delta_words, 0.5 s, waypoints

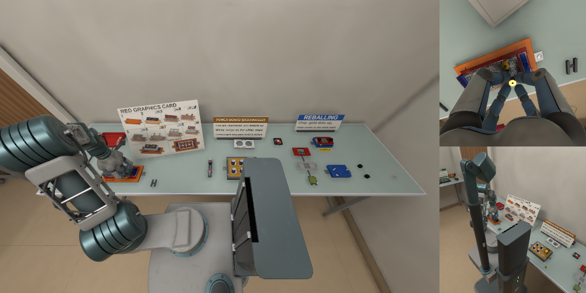R -504 685 367, 0 100 0, 41 0 -91, 19, tips 0 -19 158, 19 0 157, 0 19 158, -18 0 157. Base. Head -90 52. Camera 746, 0 79 62, 100 0 0

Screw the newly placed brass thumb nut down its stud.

R near 1 cw 1 close 9t500504498i495500498m500495498r505500498 B500500500
